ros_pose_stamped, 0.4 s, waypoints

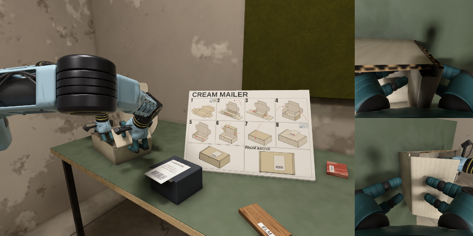R 461 -150 86, 2 68 -73, 3 73 68, 39, tips 19 -28 112, 19 28 112, -19 28 112, -19 -28 113. L 468 121 -3, 1 13 -99, 0 99 13, 21, tips 19 19 109, 19 -18 108, -19 -19 109, -19 18 109. Base. Camera 90 -826 374, 66 71 -26, 73 -69 -4
right_pose: {position: {x: 0.4608, y: -0.1503, z: 0.0861}, orientation: {x: 0.017, y: 0.930, z: 0.366, w: 0.007}}
right_gripper: {position: 0.0394}
right_thumb: {thumb_x: 0.0186, thumb_y: -0.0279, thumb_z: 0.1122}
right_index: {index_x: 0.0186, index_y: 0.0277, index_z: 0.1119}
right_middle: {middle_x: -0.0186, middle_y: 0.0277, middle_z: 0.1120}
right_ring: {ring_x: -0.0186, ring_y: -0.0283, ring_z: 0.1126}
left_pose: {position: {x: 0.4680, y: 0.1211, z: -0.0027}, orientation: {x: -0.002, y: 0.998, z: 0.066, w: 0.006}}
left_gripper: {position: 0.0208}
left_thumb: {thumb_x: 0.0186, thumb_y: 0.0187, thumb_z: 0.1089}
left_index: {index_x: 0.0186, index_y: -0.0183, index_z: 0.1085}
left_middle: {middle_x: -0.0186, middle_y: -0.0186, middle_z: 0.1087}
left_ring: {ring_x: -0.0186, ring_y: 0.0185, ring_z: 0.1091}
base: {forward: 0.0000, left: 0.0000, turn_left: 0.000}

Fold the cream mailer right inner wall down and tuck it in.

right_pose: {position: {x: 0.4624, y: -0.1119, z: 0.0719}, orientation: {x: 0.017, y: 0.937, z: 0.349, w: 0.006}}
right_gripper: {position: 0.0397}
right_thumb: {thumb_x: 0.0186, thumb_y: -0.0278, thumb_z: 0.1126}
right_index: {index_x: 0.0186, index_y: 0.0281, index_z: 0.1119}
right_middle: {middle_x: -0.0186, middle_y: 0.0286, middle_z: 0.1123}
right_ring: {ring_x: -0.0186, ring_y: -0.0289, ring_z: 0.1122}
left_pose: {position: {x: 0.4675, y: 0.1238, z: -0.0147}, orientation: {x: 0.000, y: 0.998, z: 0.070, w: 0.003}}
left_gripper: {position: 0.0293}
left_index: {index_x: 0.0186, index_y: -0.0274, index_z: 0.1165}
left_middle: {middle_x: -0.0186, middle_y: -0.0256, middle_z: 0.1138}
left_ring: {ring_x: -0.0186, ring_y: 0.0187, ring_z: 0.1092}
base: {forward: -0.0001, left: 0.0000, turn_left: 0.000}
